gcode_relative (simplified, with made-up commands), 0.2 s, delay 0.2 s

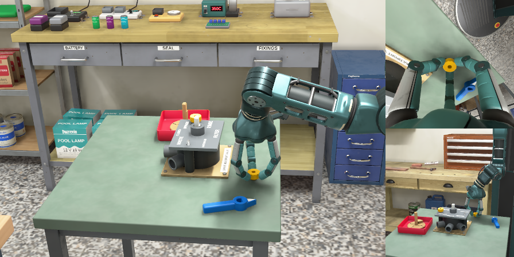R 365 24 888, 0 0 -100, -56 83 0, 22, tips 0 -19 152, 17 10 152, -17 10 153. Base. Camera -54 965 1485, 47 -77 -43, -86 -50 -4

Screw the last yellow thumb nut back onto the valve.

G91 G1 X21.8 Y4.4 Z30.2 A0.0 B-0.1 C6.9 S6.9
